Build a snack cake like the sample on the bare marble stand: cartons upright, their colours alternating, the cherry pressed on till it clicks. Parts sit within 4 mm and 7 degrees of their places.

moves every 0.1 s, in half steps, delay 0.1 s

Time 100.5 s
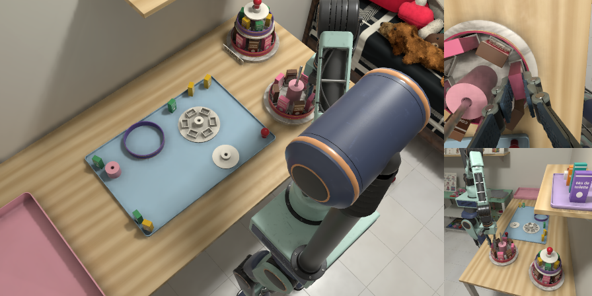C561 R587820484501600501578500438018e569678435

hold
R500500500
hold
hold
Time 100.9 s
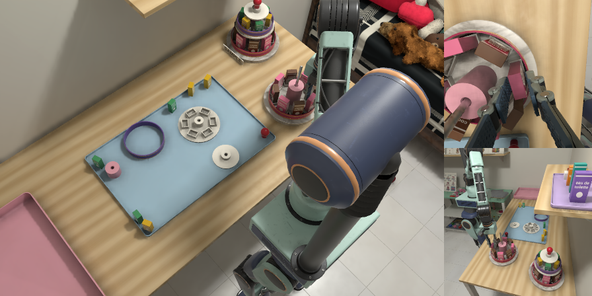C561 R587820484501600501578500438027e569678435

hold
R500480500
R498460499e500476479
R495438497e496464467
R490430494498502499500e488458461
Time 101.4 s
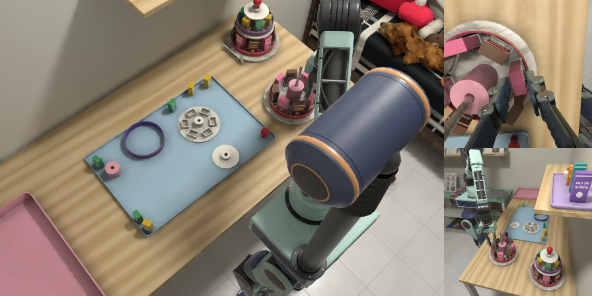C561 R587814484501600501578500438027e569673430

R471436486e479460460
R454454476500504500517e471464462
R436480470499506502500
R422500466499506502500
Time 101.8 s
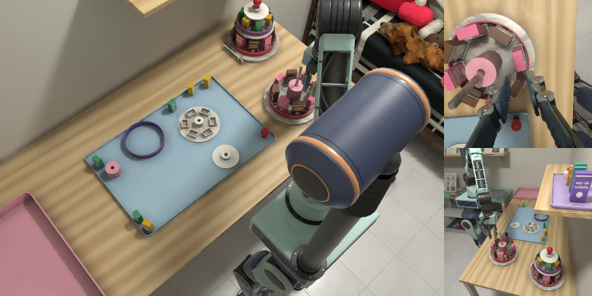C561 R580801480501600501577500436029e563665422

R411514462498506499500
R404518462500506500500
R402518466500506500500
R400518469499508502500
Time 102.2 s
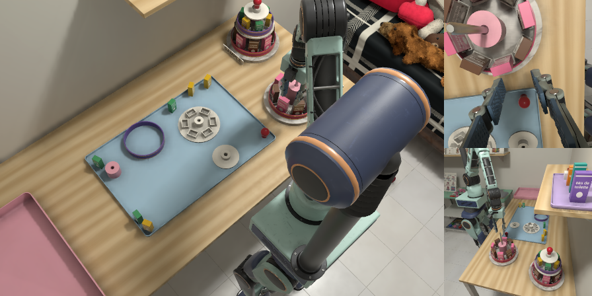C561 R560804472501600501574500432044e552664418

R398520473499508502500
R399520478499508502500
R397518482500508500500
R395518485500506500500
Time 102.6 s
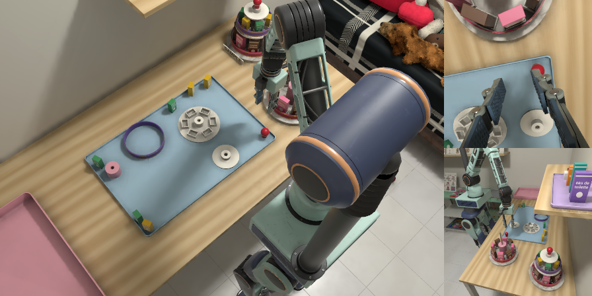C561 R537809467500600500569500428044e539667416

R393518489499506502500
R393520493499506502500
R395520497502508501500
R396518500502508501500
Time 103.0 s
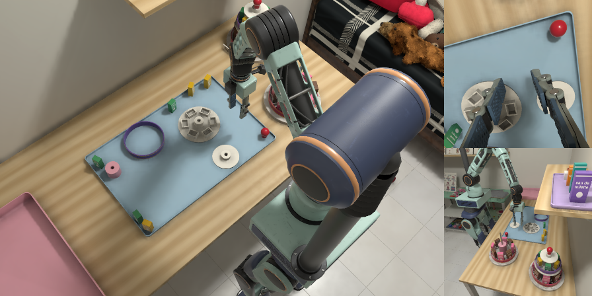C561 R514813464501600500566499424044e525673414

R398518505501506503500
R403522508499506502500
R422532508499506502500
R442540508
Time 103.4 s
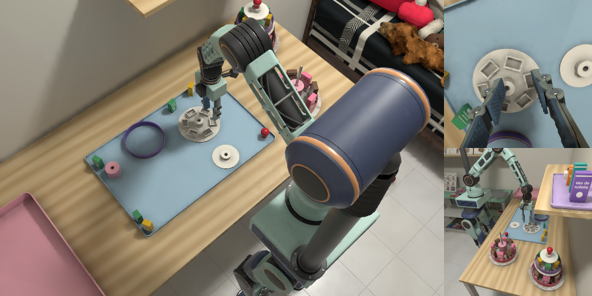C561 R491818466500600500561499421044e513682413

R466542506502502501500
R485536503
R496520500
R500506500
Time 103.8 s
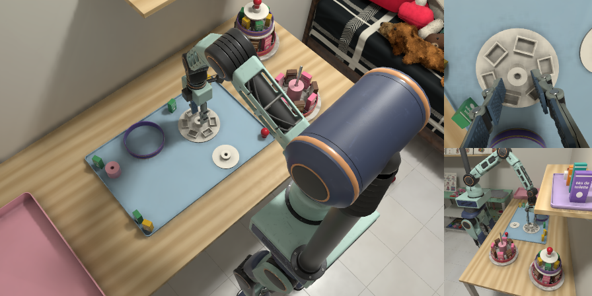C561 R485826466501600500560500420044e509689415

hold
hold
R500508500501500503500
R502518501
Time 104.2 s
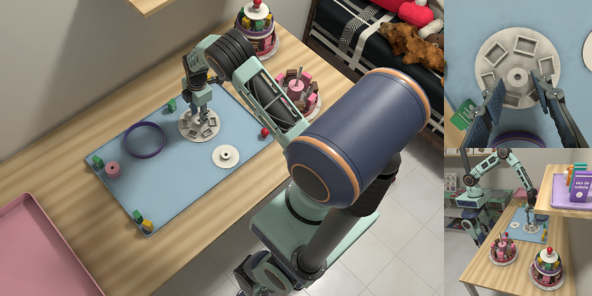C561 R485826466500600500560500420044e509689416

R502528501
R499534502
R499526502
R500516500
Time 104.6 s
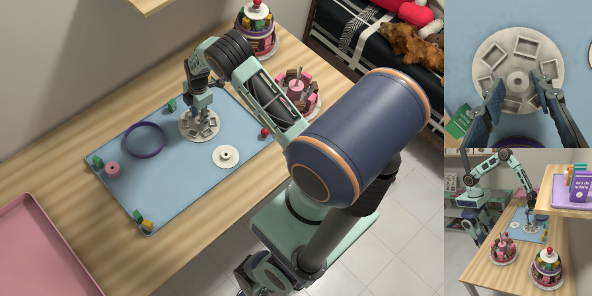C561 R485832467499600500560501420044e508693418

hold
hold
R500500500500500500485
hold
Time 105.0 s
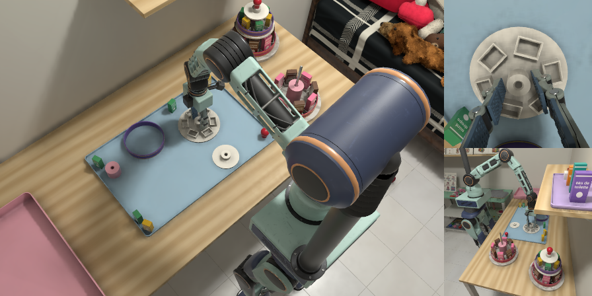C561 R485834467499600500560501420043e508694418

hold
hold
hold
hold
R504482500
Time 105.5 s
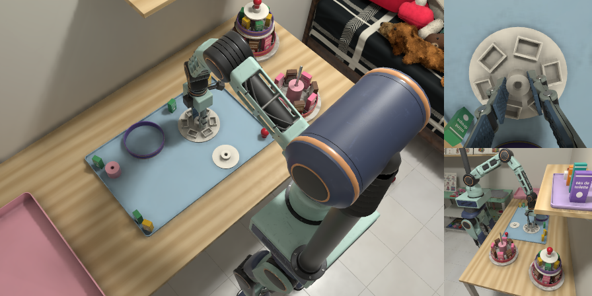C561 R485834467499600500560501420032e508694418

R511464502
R527448509500498500500
R547442516500496500500
R564438521498494499500
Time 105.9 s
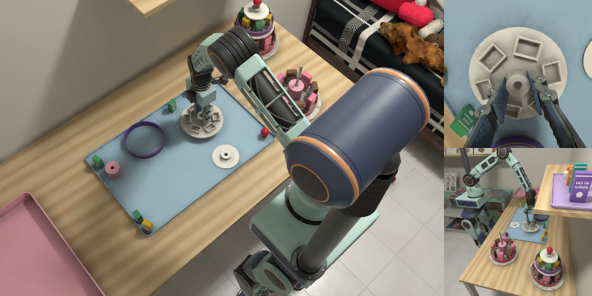C561 R491824468499600501561501421032e513685417

R574436524498494499500
R578434525500494500500
R580434526500494500500
R578434525498494499500
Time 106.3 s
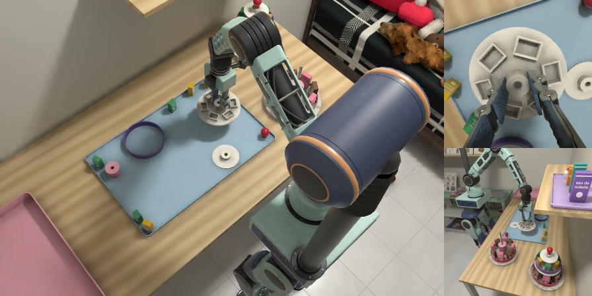C561 R508810474499600501565502424032e525674417

R575436525498494499500
R575436525501494498500
R578436525501494498500
R576436524498494499500
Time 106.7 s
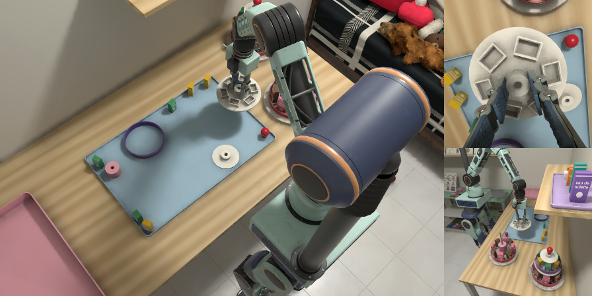C561 R524796479499600501569501427032e536666414

R577436526498494499500
R579434527500494500500
R577436526500494500500
R578440525500492500500
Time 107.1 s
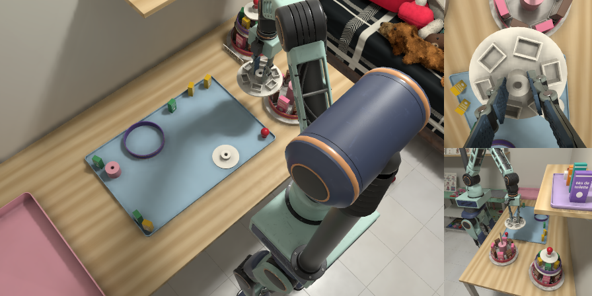C561 R542781485499600500572501431032e546661412

R579446527501492498500
R582448527501494498500
R580454526500494500500
R571474525500494500500
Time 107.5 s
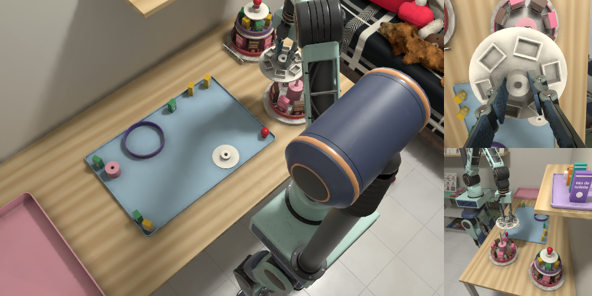C561 R559770490499600500576501435032e554659412

R565498524501494498500
R554524518
R543540514500498500500
R527544509500498500500
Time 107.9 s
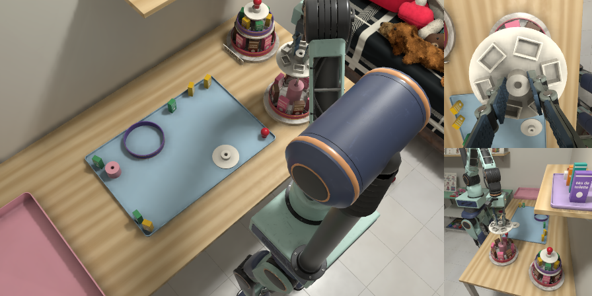C561 R572774494499600500578501437032e558663418

R511536504
R503518499
R500504500
hold
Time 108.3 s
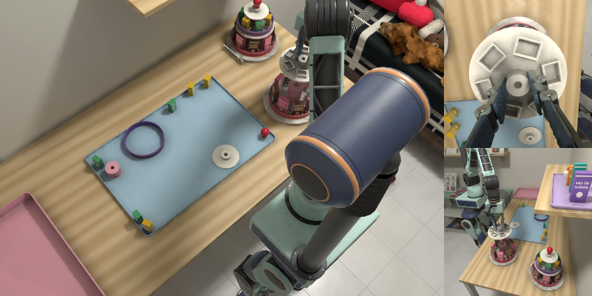C561 R573779495499600500578501438032e559665420

hold
R500506500
R502514501
R502518501
R500518500
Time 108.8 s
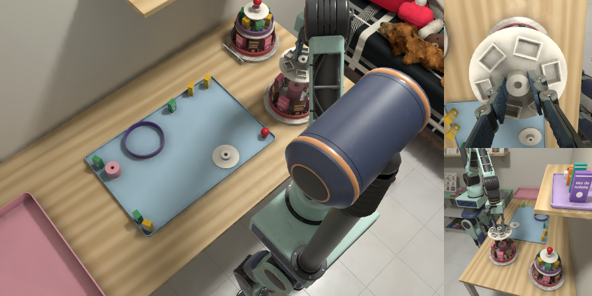C561 R574781495499600500578501438032e559666422

R500524500
R500532500
R500544500
R500558500
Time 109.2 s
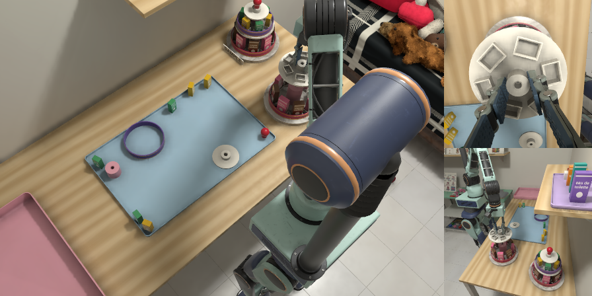C561 R574788495499600500578501438032e558668425

R500570500
R500574500
R500560500
R500544500
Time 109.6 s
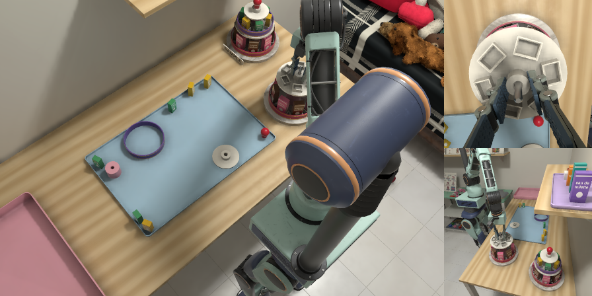C561 R574803495499600500578500438032e559675432

R500526500
R500514500
R500504500
hold
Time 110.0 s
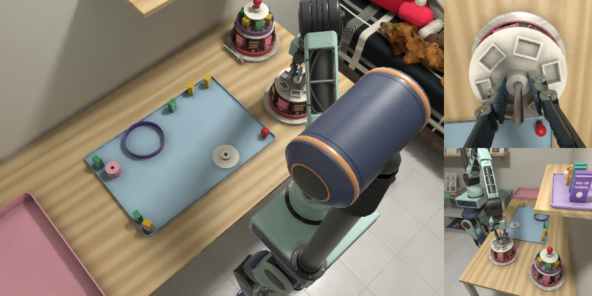C561 R574808495499600500578501437032e559678433

hold
R500500500500498500511
hold
hold
hold
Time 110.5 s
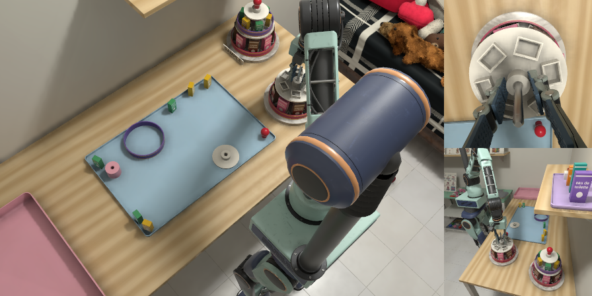C561 R574808495499600500579501438043e559677433

hold
hold
R500482500
R500458500
R500428500
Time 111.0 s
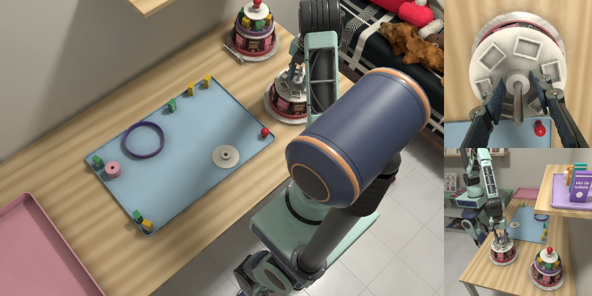C561 R574806495499600500579501438043e559675431

R498410499
R492408498
R482422492498498499500
R462440485498494499500
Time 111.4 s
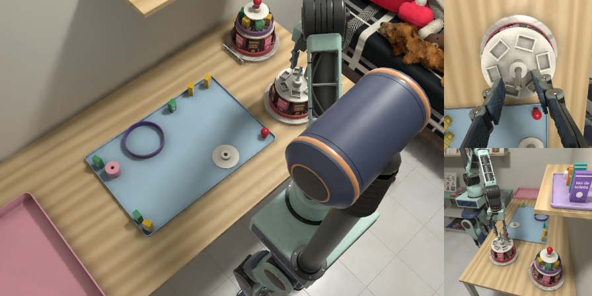C561 R572787495499600501579501438043e558666422

R447464476500492500500
R431492471499490502500
R421514468497490501474
R413528466498488499500
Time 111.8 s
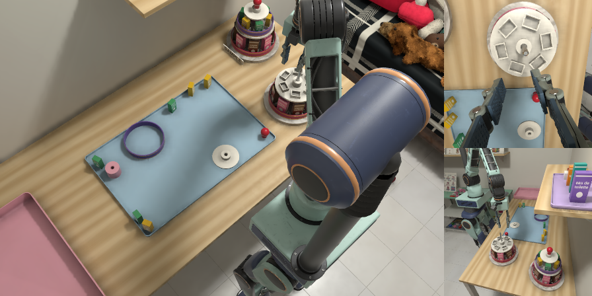C561 R560781489499600500583501444043e553662416

R406534459500486500500
R406534459500486500500
R407536462500486500500
R403538460500486500500
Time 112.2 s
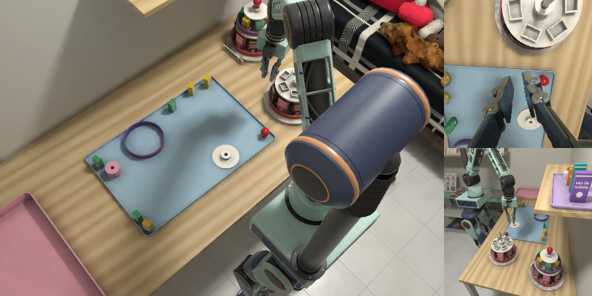C561 R539788481500600500588500452017e544663413

R406536459500486500500
R404534458499486502500
R403536460499486502500
R405536461500486500500
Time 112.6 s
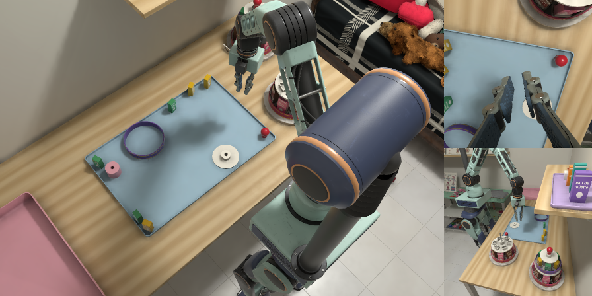C561 R518797472500600500592500462017e535665412

R405536461502486501500
R405536461502488501500
R405534461499486502500
R403534460499486502500
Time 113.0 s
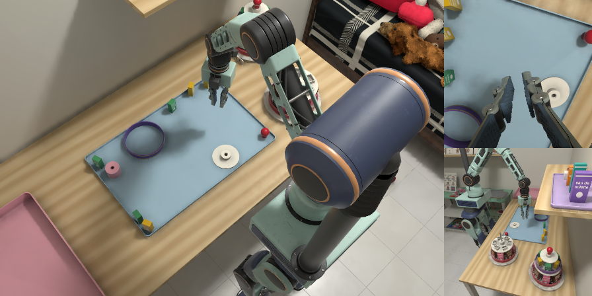C561 R497805464500600500596500471017e523671410

R406536459500486500500
R406536459502486501500
R405536461501486503500
R405536461499486502500
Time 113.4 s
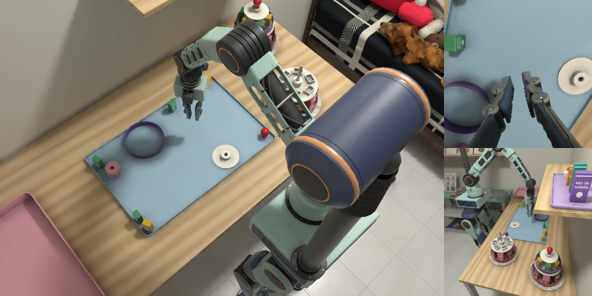C561 R476812455500600500598500482017e511679408

R411536462500488500500
R424540467502490501500
R441544475501492503500
R464544486501494503500
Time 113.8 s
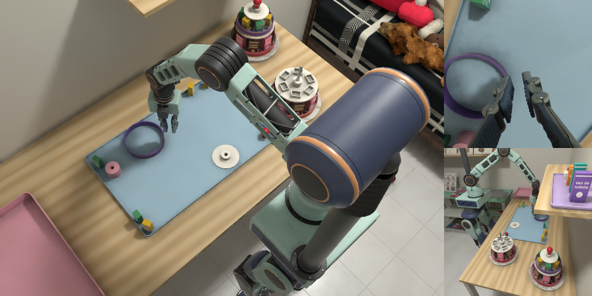C561 R458821447500600500600500491017e501689405

R484538495
R496522500
hold
R500500500500500500500
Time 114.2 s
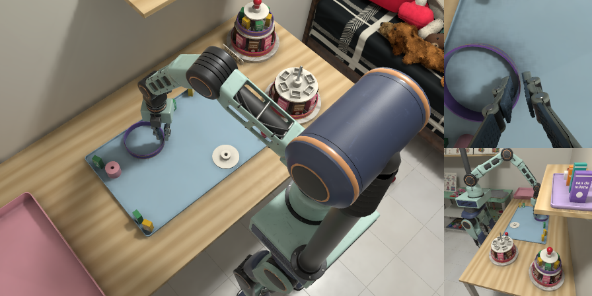C561 R454828446499600500600501493017e499693406

hold
hold
R502506501
R502514501
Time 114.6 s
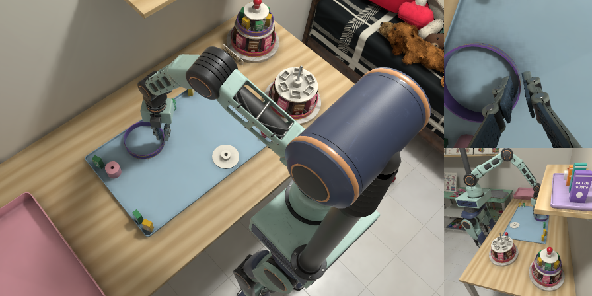C561 R454828446500600500600500493017e499693406

R500522500
R500528500
R500522500
R500512500
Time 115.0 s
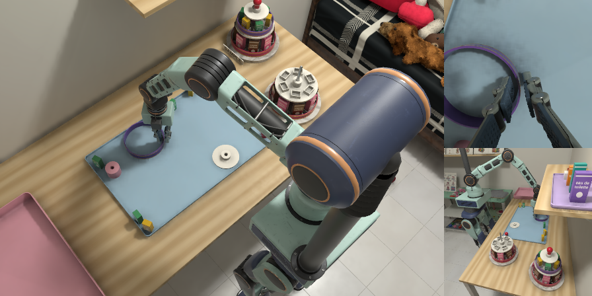C561 R454833446500600500600500493017e498697407

hold
R500502500
R500500500500500500483
hold
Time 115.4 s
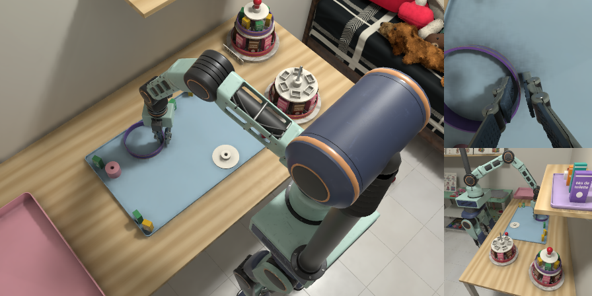C561 R454834446500600500600500493017e497697407

hold
hold
hold
hold
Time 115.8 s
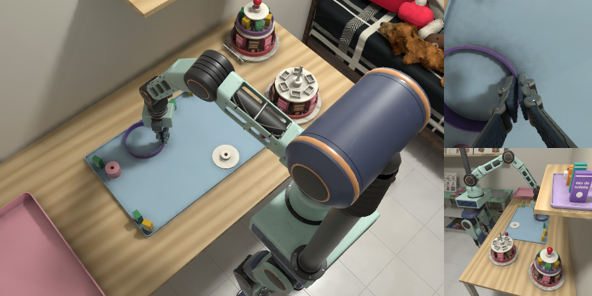C561 R454834446500600500600500493003e497697407

hold
hold
R503482502
R511462504
